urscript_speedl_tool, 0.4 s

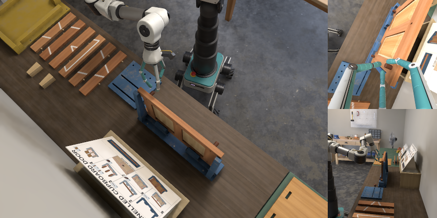R -125 1137 558, -2 92 -39, -69 -30 -66, 22, tips 0 -10 200, 19 9 201, -18 11 200. Base. Camera 2255, -7 93 36, 100 8 0

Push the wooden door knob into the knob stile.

speedl(in_tool([0.003, -0.007, -0.006, 0.00, 0.00, 0.00]), a=5)
rq_move(220)
set_thumb([0.000, 0.000, 0.000])
set_index([0.000, 0.003, 0.000])
set_middle([0.000, 0.000, 0.000])
set_base([0.000, 0.000, 0.000])
